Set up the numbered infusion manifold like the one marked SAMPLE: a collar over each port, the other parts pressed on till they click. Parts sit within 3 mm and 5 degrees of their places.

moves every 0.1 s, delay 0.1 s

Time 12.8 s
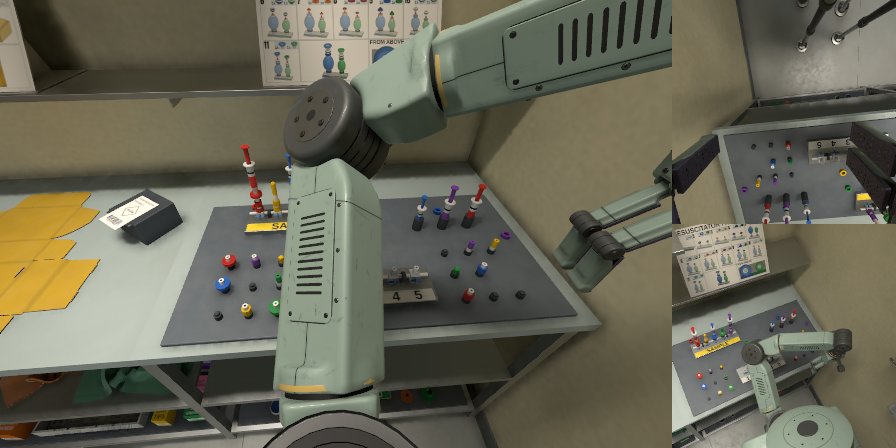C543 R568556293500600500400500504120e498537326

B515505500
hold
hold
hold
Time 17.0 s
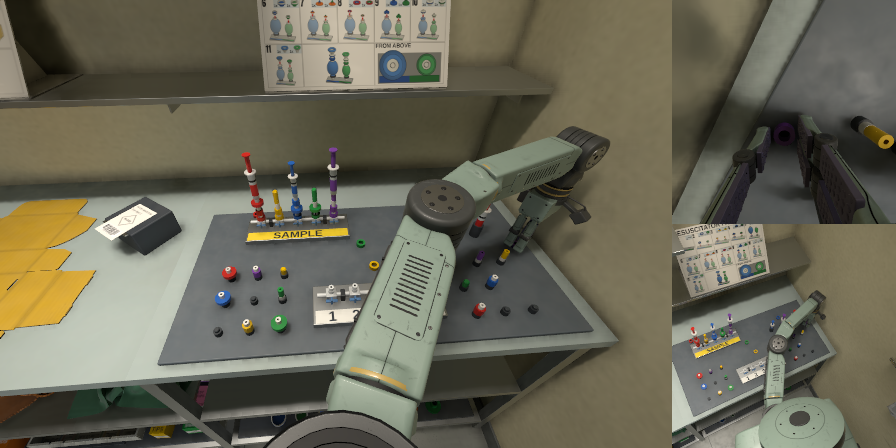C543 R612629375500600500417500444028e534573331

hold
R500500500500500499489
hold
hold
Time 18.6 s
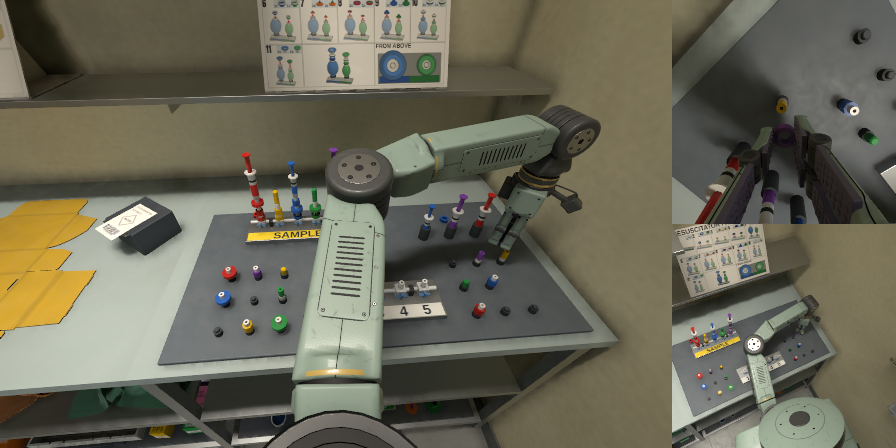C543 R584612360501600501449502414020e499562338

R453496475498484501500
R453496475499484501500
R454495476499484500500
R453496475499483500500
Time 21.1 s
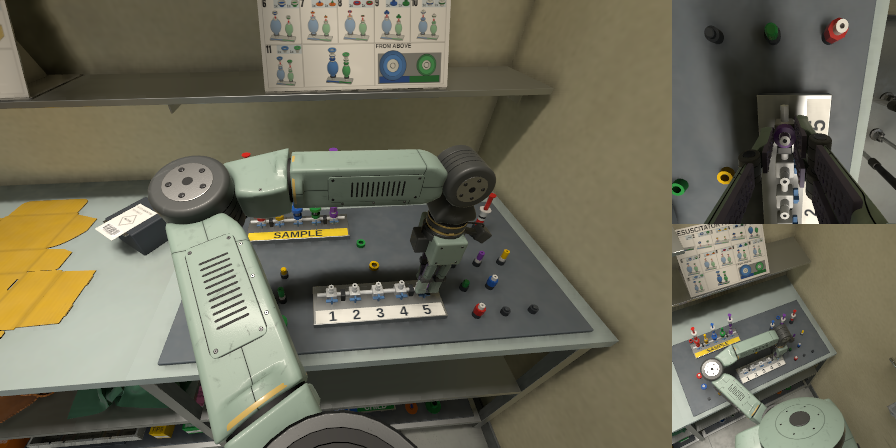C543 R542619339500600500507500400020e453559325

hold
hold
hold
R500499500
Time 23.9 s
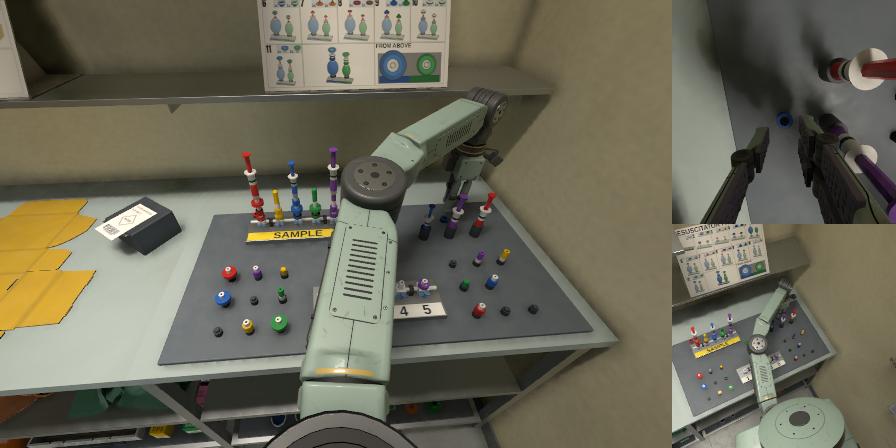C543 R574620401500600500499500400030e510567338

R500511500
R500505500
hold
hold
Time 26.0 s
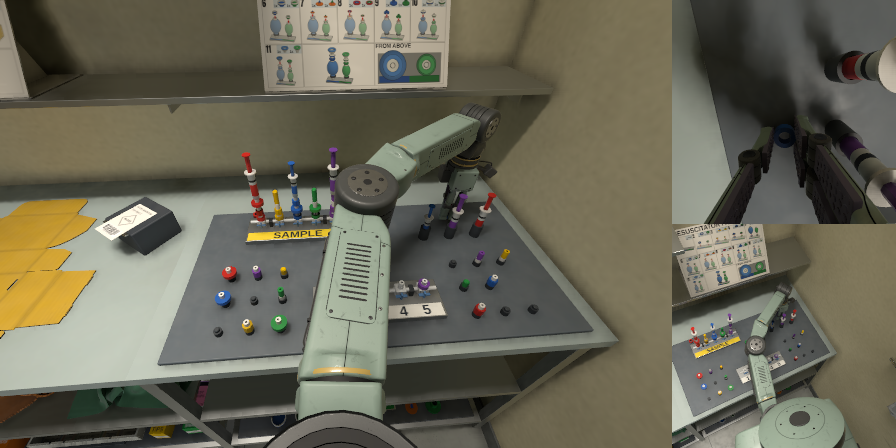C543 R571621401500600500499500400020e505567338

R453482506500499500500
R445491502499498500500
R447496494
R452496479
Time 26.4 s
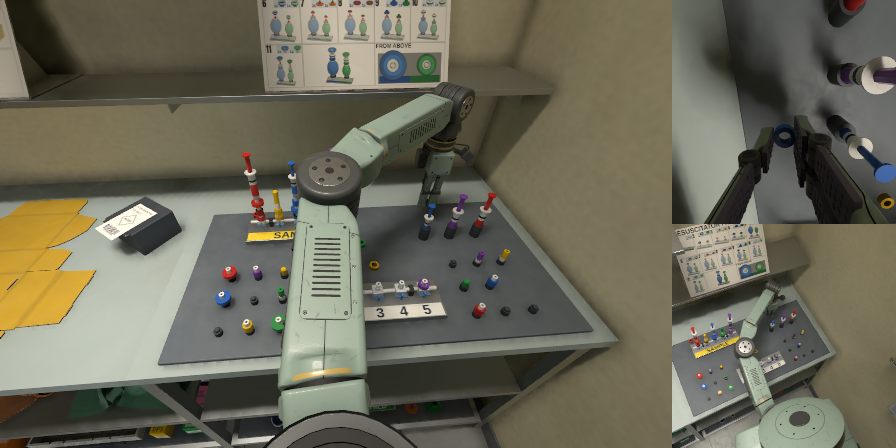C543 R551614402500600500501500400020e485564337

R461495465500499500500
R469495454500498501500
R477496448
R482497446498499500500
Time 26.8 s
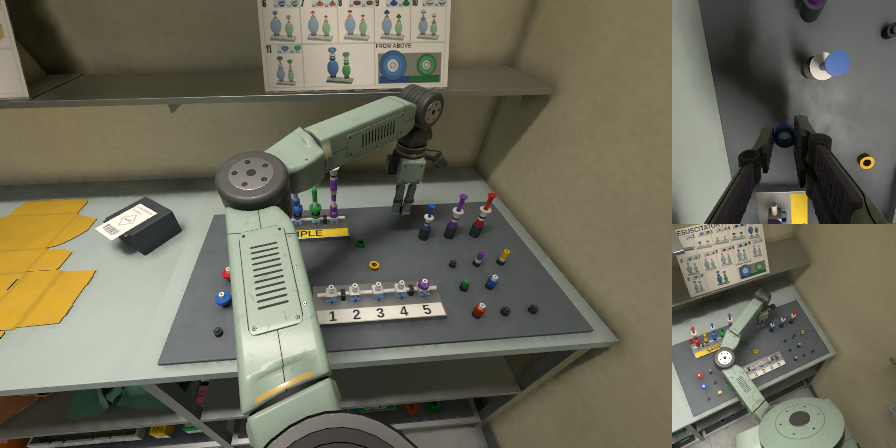C543 R534612383500600502503502400020e461560330

R483496447498499500500
R483496446498499500500
R482496445499499500500e467497477
R483496446499498500500e470498477
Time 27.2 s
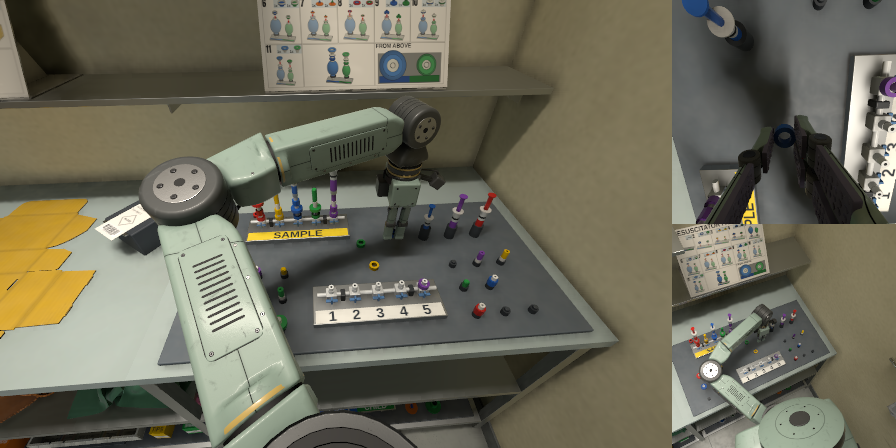C543 R526610360500600501504501400020e445558320

R484497448
R485499454498499500500
R488501463498499500500
R493505475
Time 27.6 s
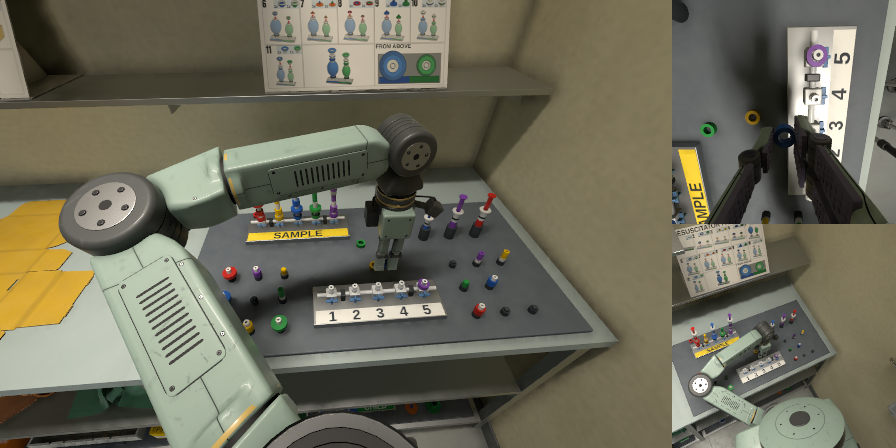C543 R520610342500600501506501400020e434557310

R497506487499499500500
R499505495
R500503499
R500502500
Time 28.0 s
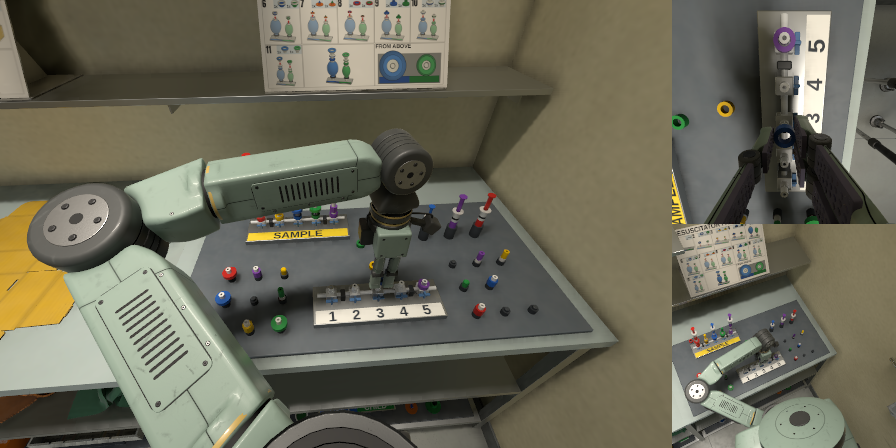C543 R518612337500600500507500400020e432558309

hold
hold
hold
R501503500
R501507500
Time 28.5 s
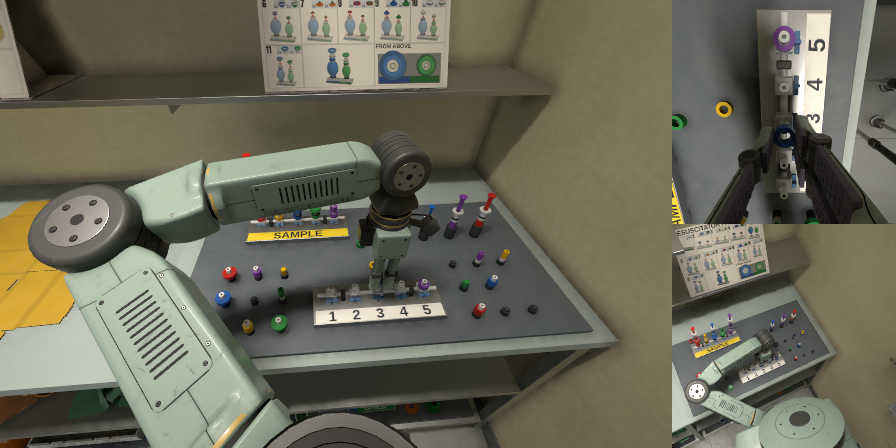C543 R518612337500600500507500400020e432559309

R500511501
R500513501
R500511500
R500508500
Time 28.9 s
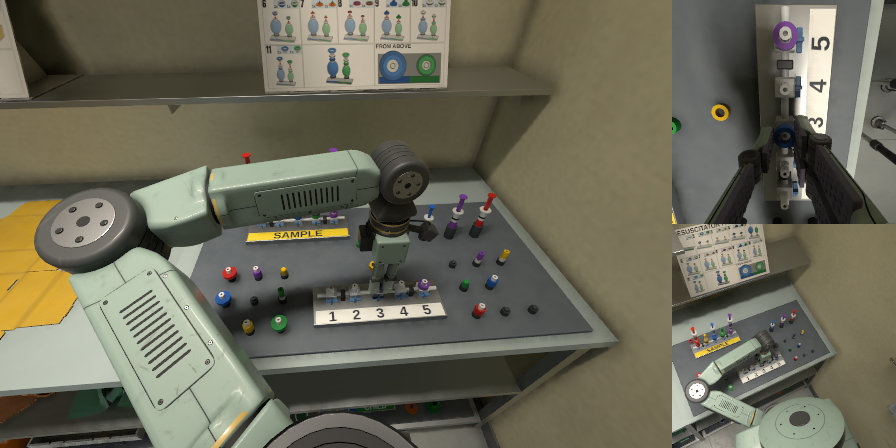C543 R518618337500600500507500400020e432561309

R500504500
hold
hold
R500500500500500500510
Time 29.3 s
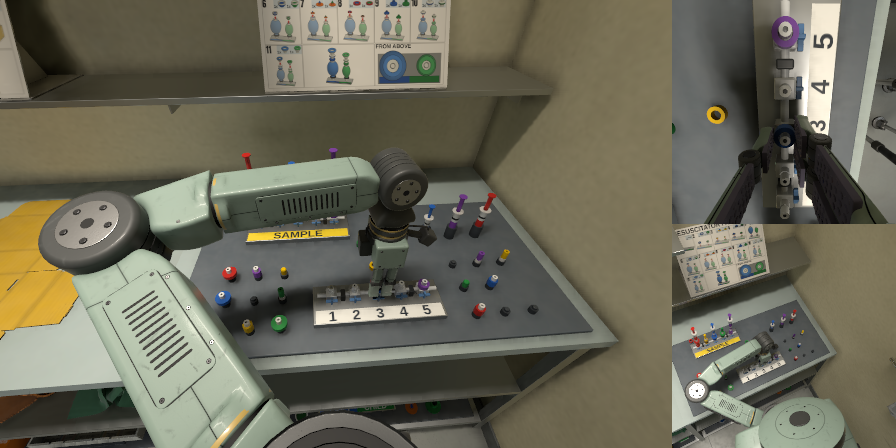C543 R518619337500600500507500400020e432561309

hold
hold
hold
R500496500
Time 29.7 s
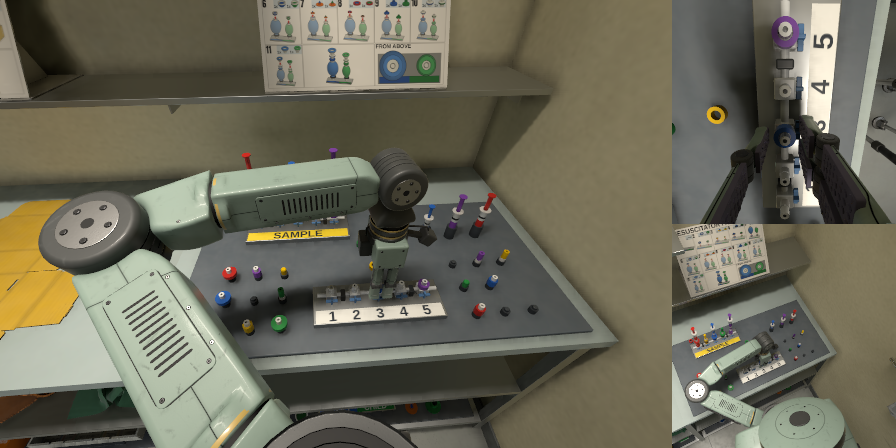C543 R518619337500600500507500400031e432561309

R500487500
R500481503
R500480510
R502485521
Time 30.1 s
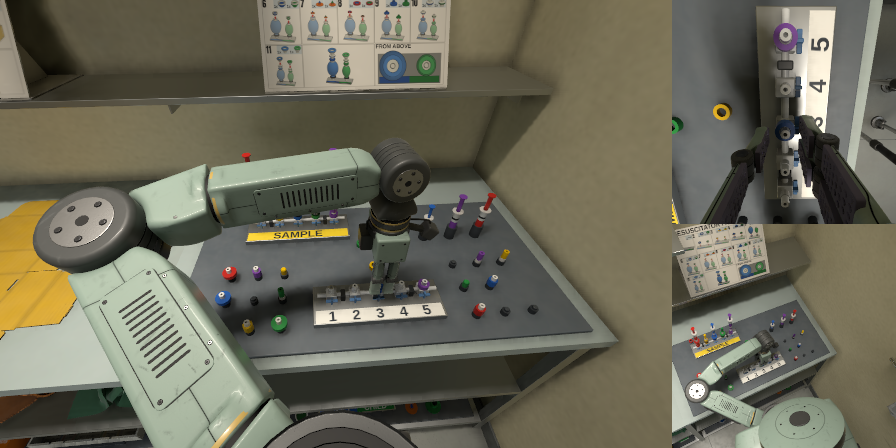C543 R518613338500600500507500400030e433558309

R502493534
R502504540
R502514537
R502520527
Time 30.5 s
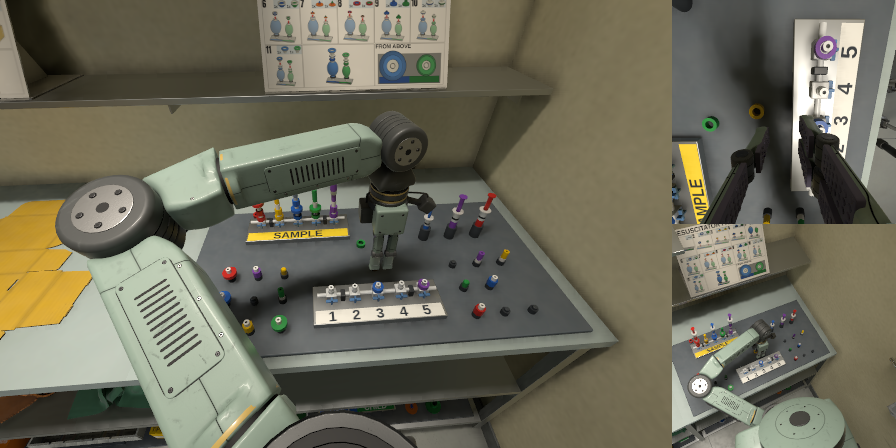C543 R519611352500600499507499400030e438559315

R501524517
R500522508
R500515503
R500509500
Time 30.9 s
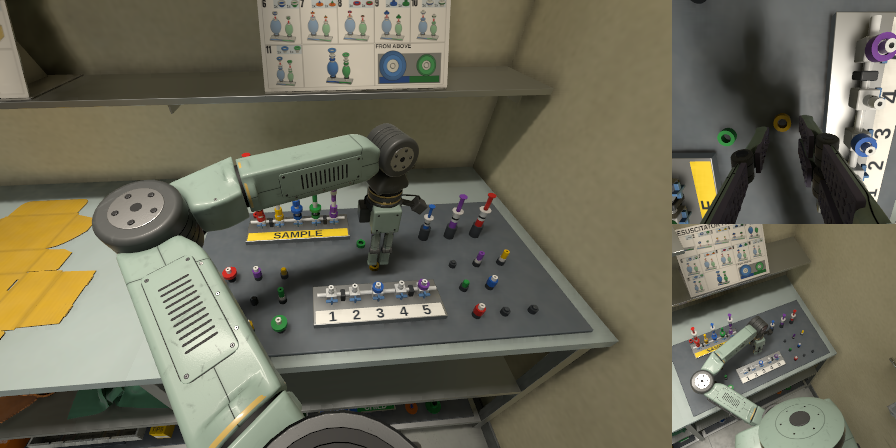C543 R519620359500600499507499400030e439564317

R500505500
R500502500
hold
hold
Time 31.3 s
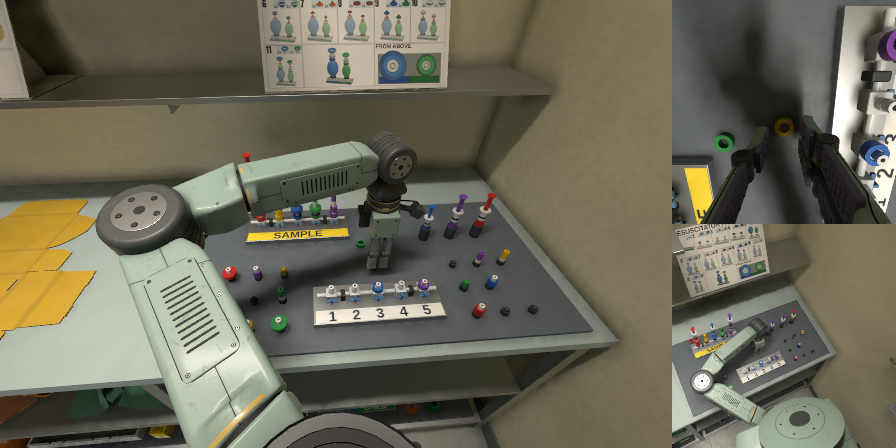C543 R519622359500600500507500400031e439564317

R500500500
hold
R500505500
R500513500
R500516500500500500497
R500514500
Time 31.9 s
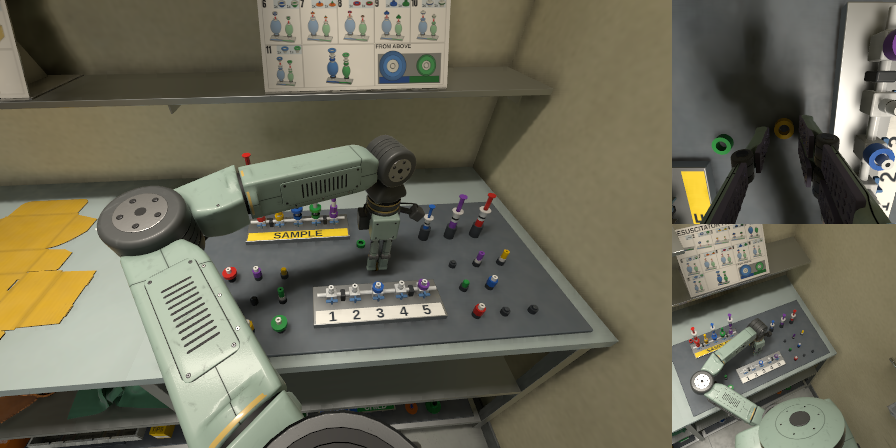C543 R519627359500600500507500400030e439566317

R500507501
R500503500
hold
hold
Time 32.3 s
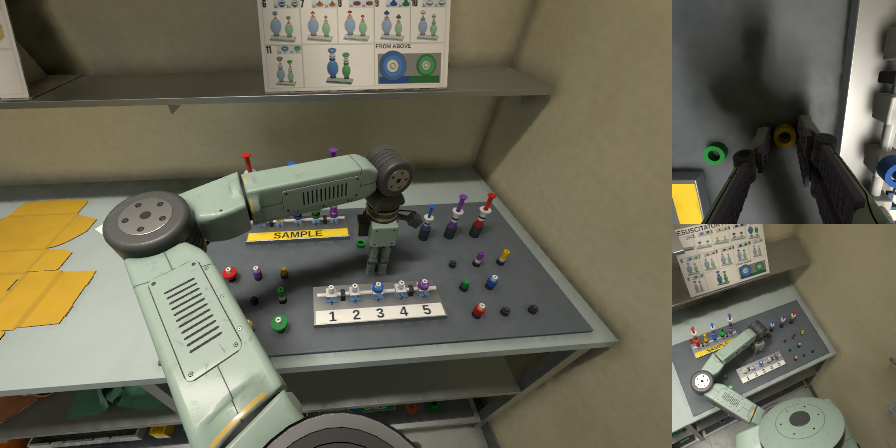C543 R519629359500600500507500400027e439567318

R500500500500500500490
hold
hold
hold
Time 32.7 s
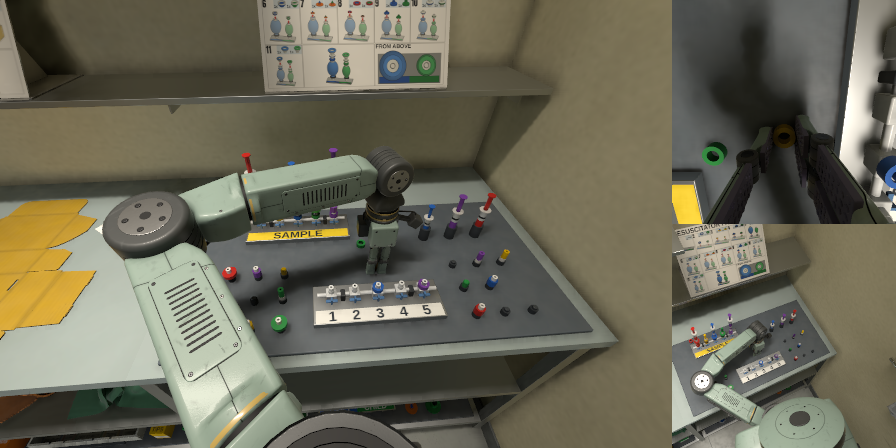C543 R519629359500600500507500400021e439567318

hold
hold
R500496500500500500496
R500490500
R499480499
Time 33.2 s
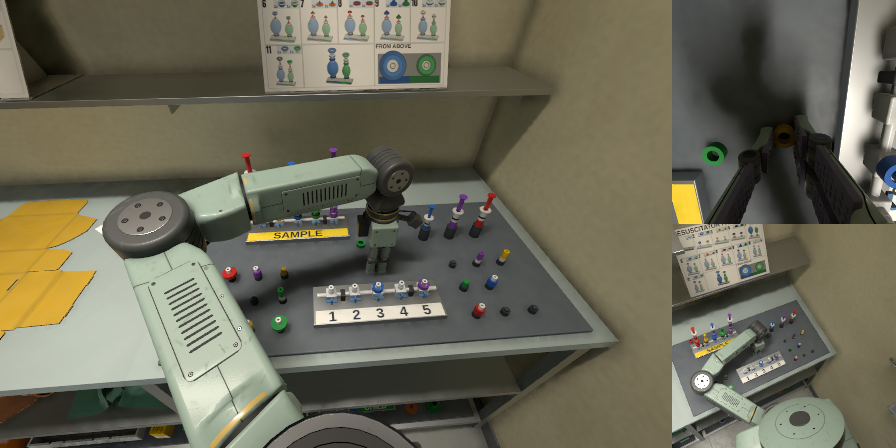C543 R520628359500600500507500400020e439566317

R498469497
R494464490
R489465480
R483473471
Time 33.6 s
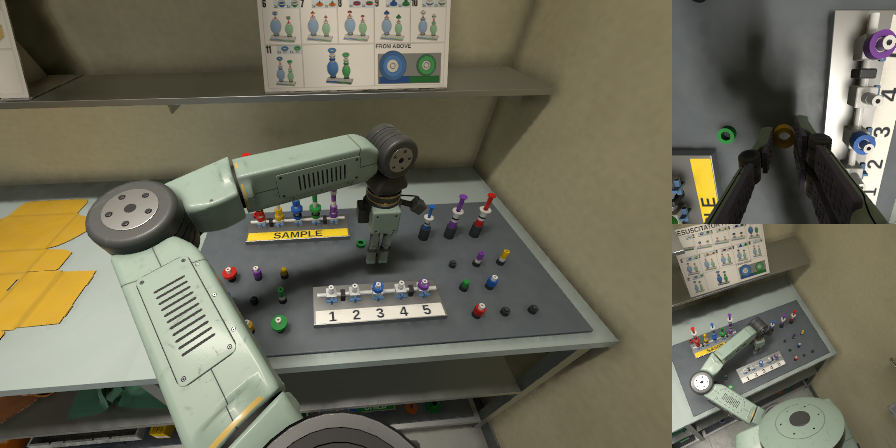C543 R518615356500600500507500400020e436559313

R479486464
R479497463e476503473
R482503467e479506476
R487505477e486505483
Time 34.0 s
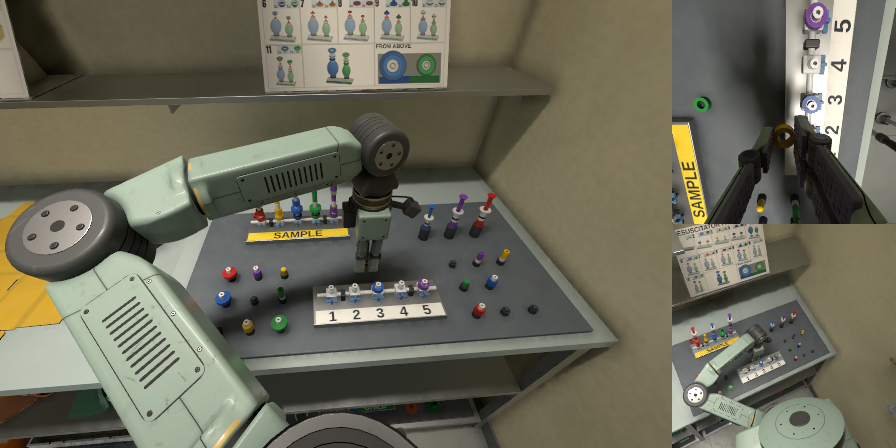C543 R509609341500600501507501400020e427559302

R492506487e493504491
R497507494
R499506498
R500503500
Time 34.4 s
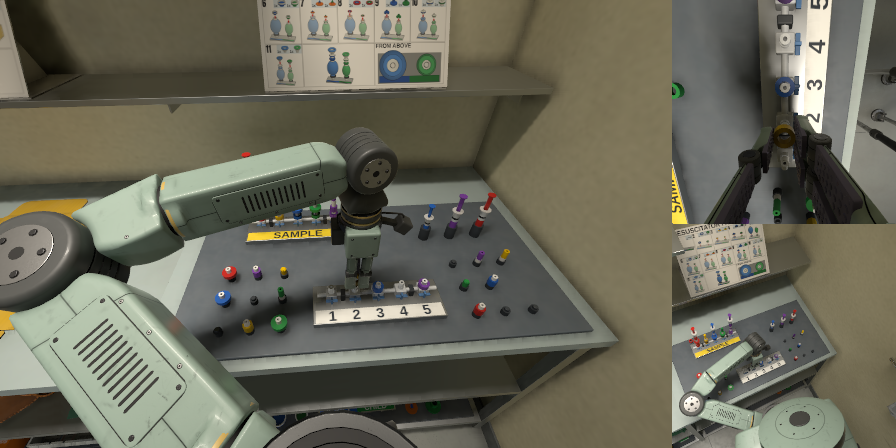C543 R506612336500600500507500400020e424560299

hold
hold
R500504500
R500508500
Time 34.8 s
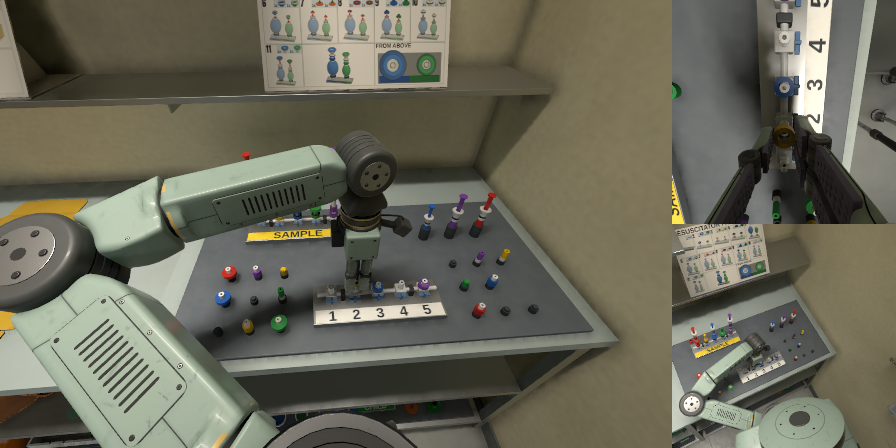C543 R506612336500600500507500400020e424561299

R500512500
R500513500
R500511500
R500508500
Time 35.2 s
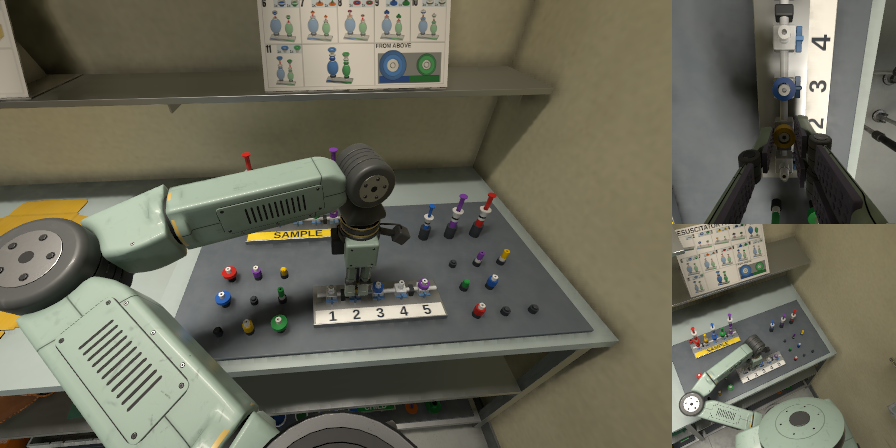C543 R506617336500600500507500400020e424563299

hold
R500501500
hold
hold
R500500500500500500510
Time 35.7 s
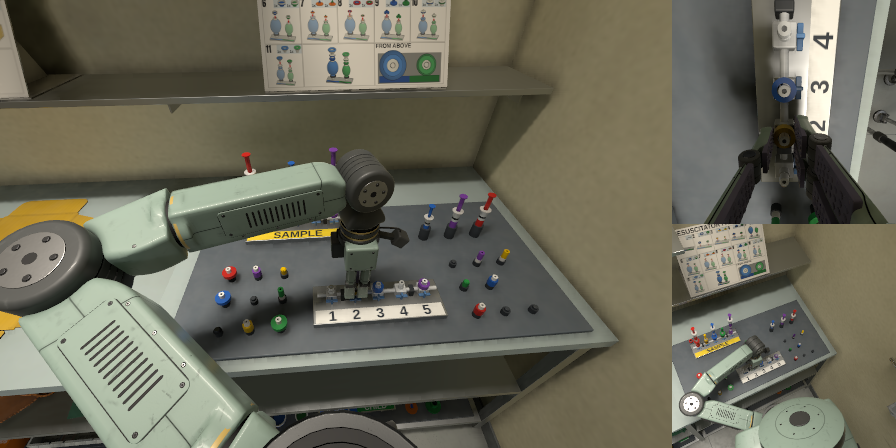C543 R506619336500600500507500400020e424563299

hold
hold
hold
R500496500
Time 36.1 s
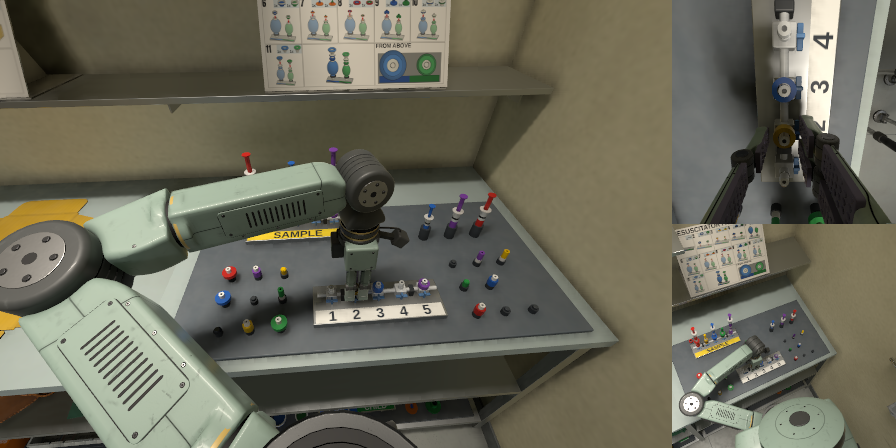C543 R506619336500600500507500400030e424563299

R500487500
R501480504
R502477510
R504481521
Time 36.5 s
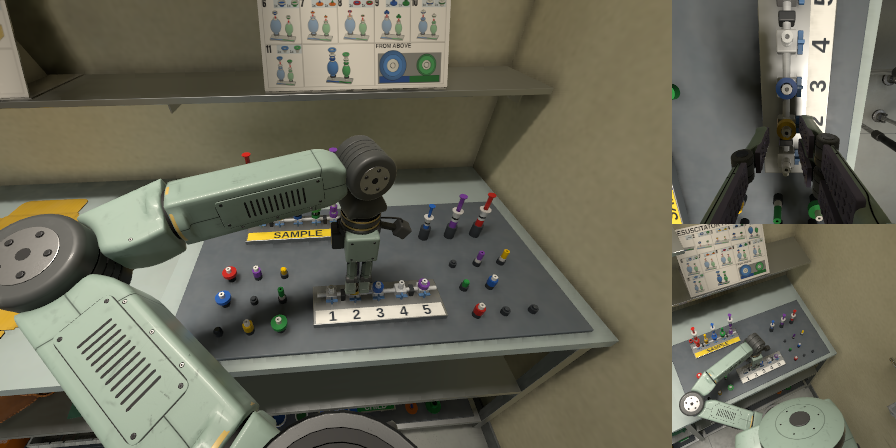C543 R507611338500600500507500400030e425560300

R505492535
R507503544
R507512548
R507516548
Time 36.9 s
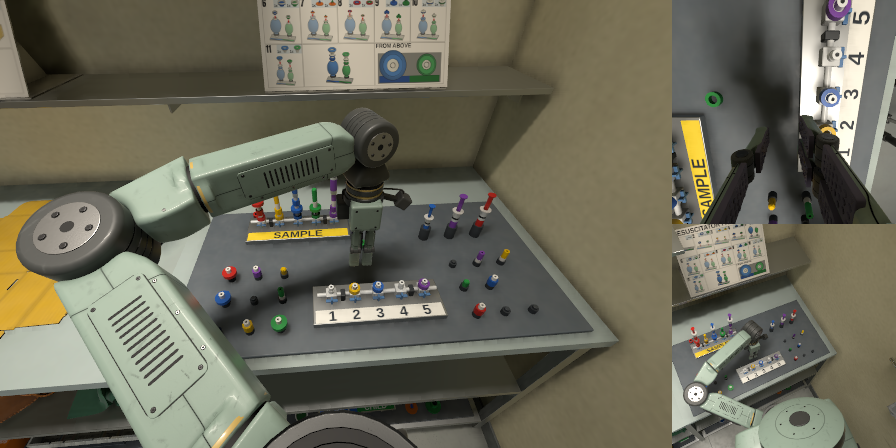C543 R509611355500600499507499400031e433560309

R507518547
R507518542
R506517534
R504514525
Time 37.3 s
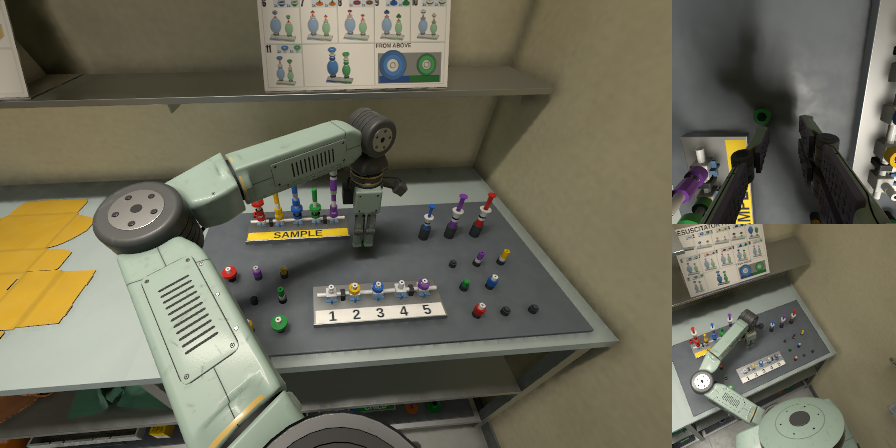C543 R513619374500600499507499400030e441564319

R502512515
R501508507
R500505502
hold
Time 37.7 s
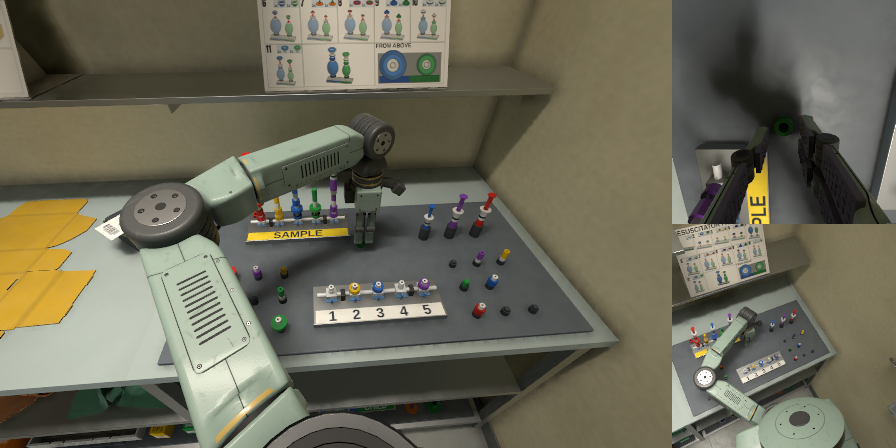C543 R513622377500600499507499400030e443566321

hold
R500500500
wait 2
R500509500
R500517500500500500497
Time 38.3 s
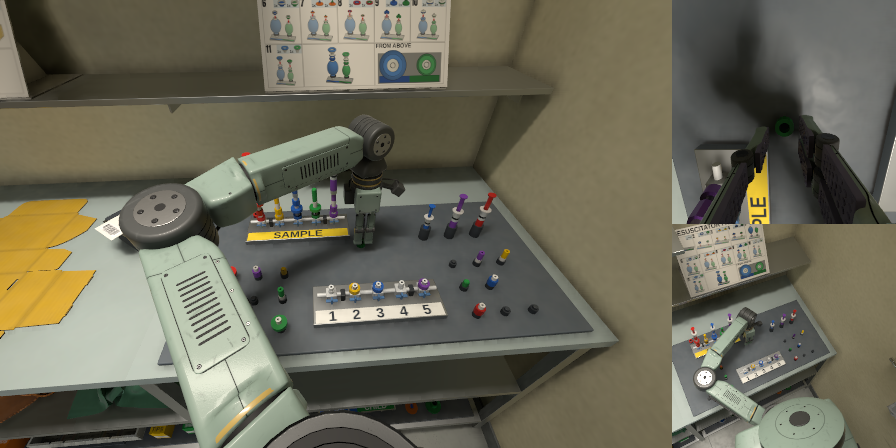C543 R513622377500600500507500400030e443567321

R500516500
R500511499
hold
R500501500
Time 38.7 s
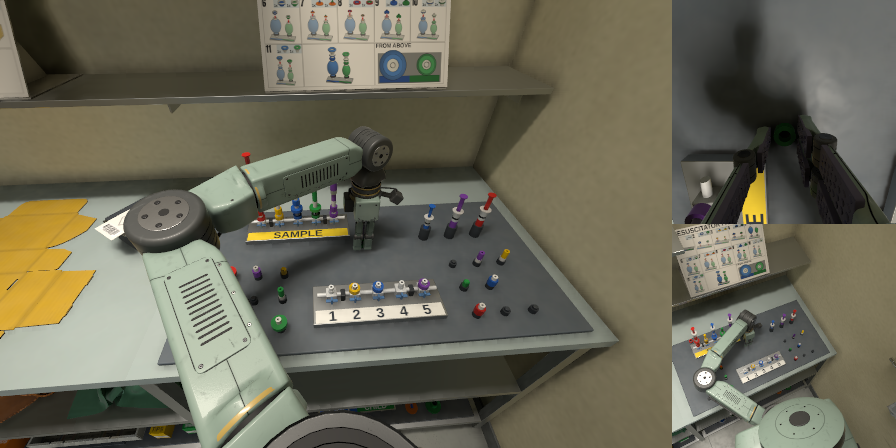C543 R513629377500600500507500400028e442569321

hold
R500500500500500500490
hold
hold
hold
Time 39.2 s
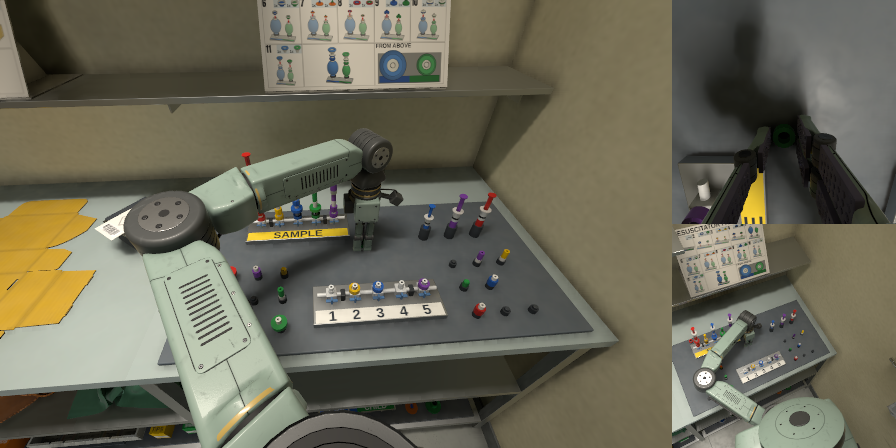C543 R513629377500600500507500400021e442569321

hold
hold
R500496500500500500496
R500490500
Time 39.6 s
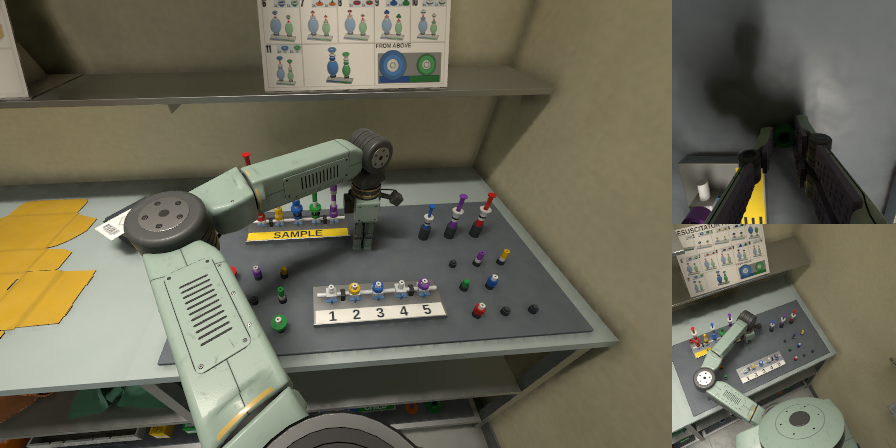C543 R513628377500600500507500400020e442569321

R502482497
R504473491
R508471480
R514474468
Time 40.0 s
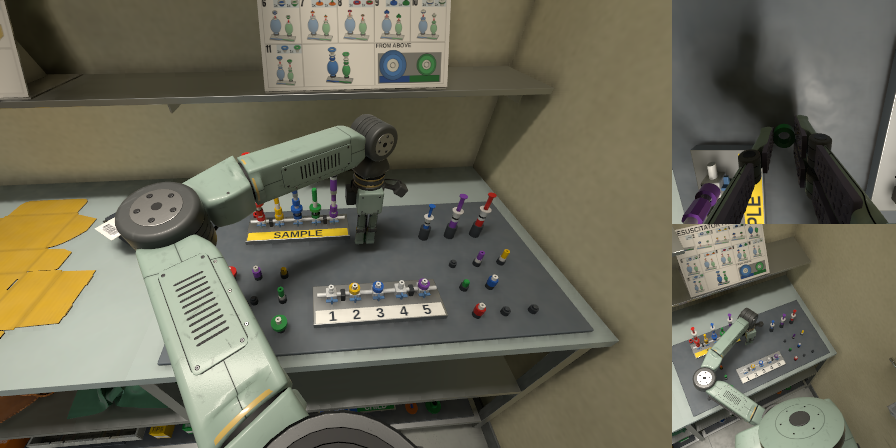C543 R515618373500600500507500400020e442563319

R518481459
R519487455
R520492455
R521493455e501494499
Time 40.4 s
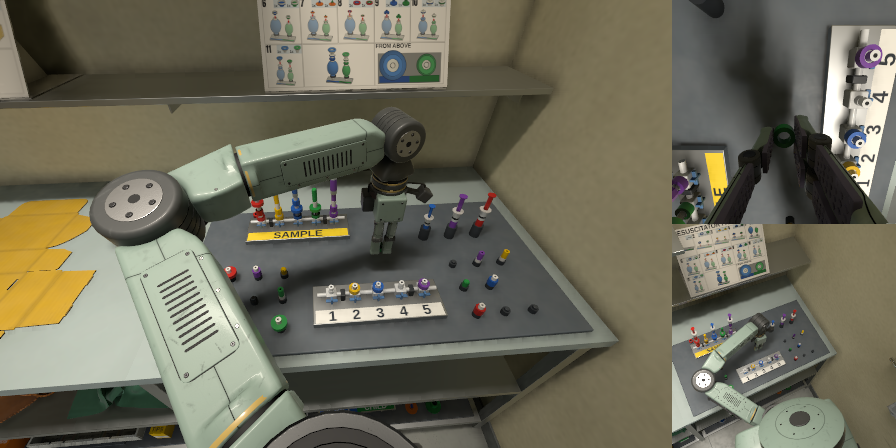C543 R523611354500600501507501400020e441558317

R518496460e503496501
R514499466e503496501
R511502475e504498502
R507504486
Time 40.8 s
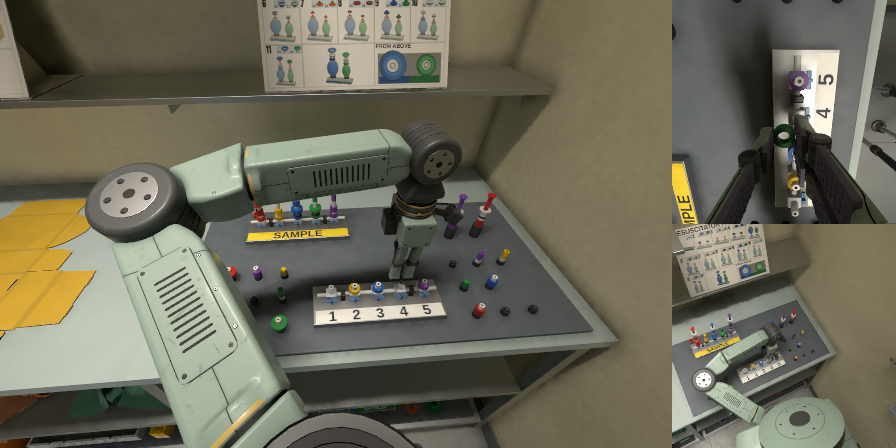C543 R529610339500600500507500400020e442556317

R503505493
R501504498
hold
R500501500
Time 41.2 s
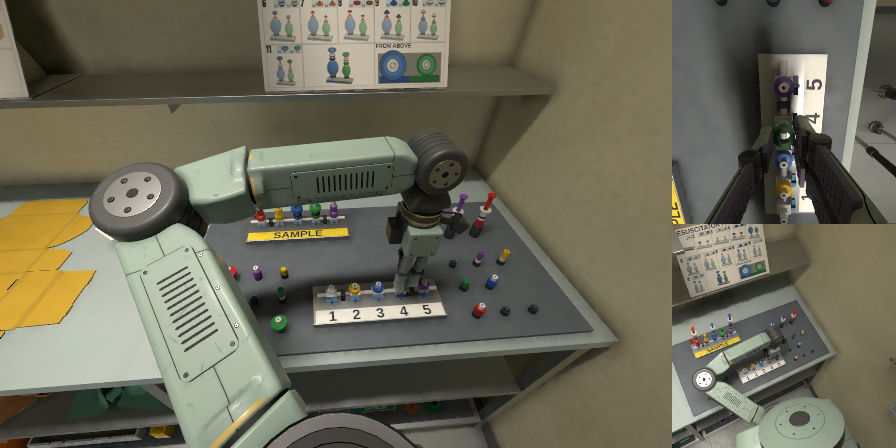C543 R530612337500600500507500400020e442557317

hold
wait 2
R500503500
R501508500
R501512500
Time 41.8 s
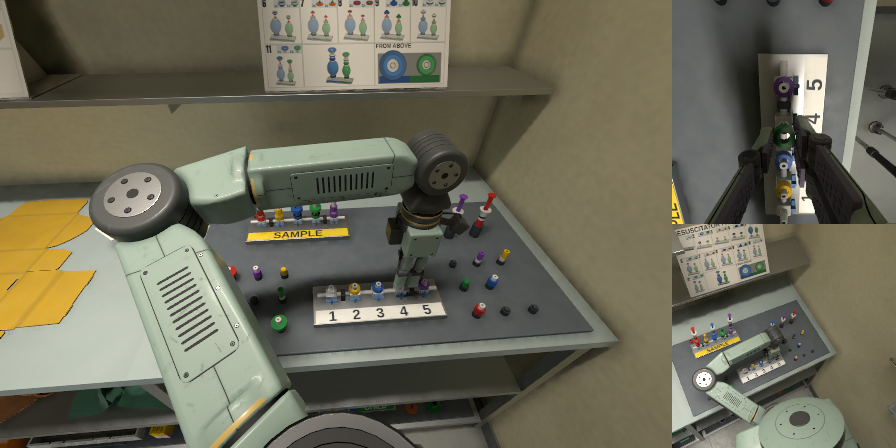C543 R530613337500600500507500400020e442558317

R500513500
R500511500
R500508500
hold
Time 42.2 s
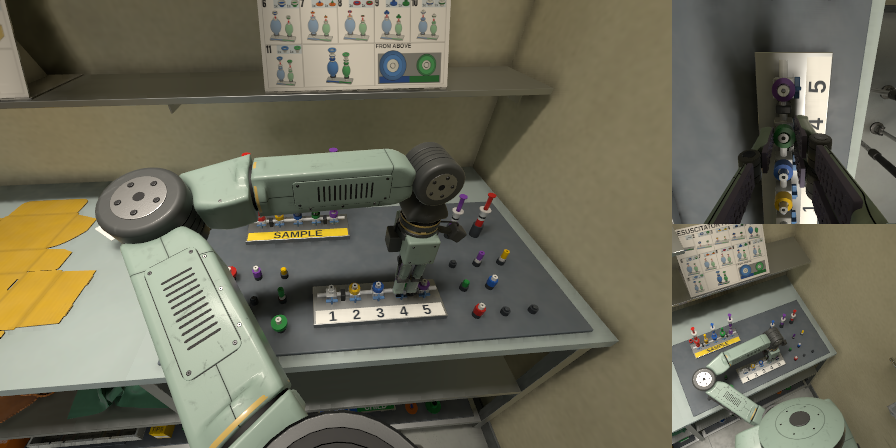C543 R530617338500600500507500400021e442559318

hold
R499507501
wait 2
R499504501
R499502501
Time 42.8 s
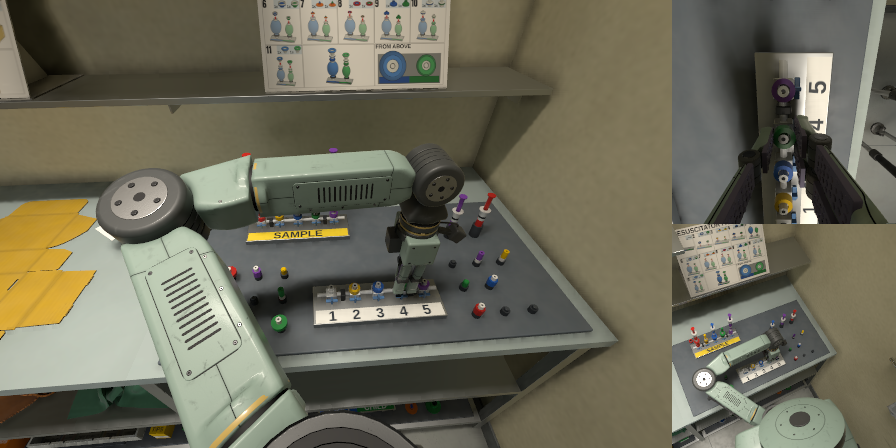C543 R530617337500600500507500400020e442559318

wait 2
R499503501
R499504501
R499506501
R499508501
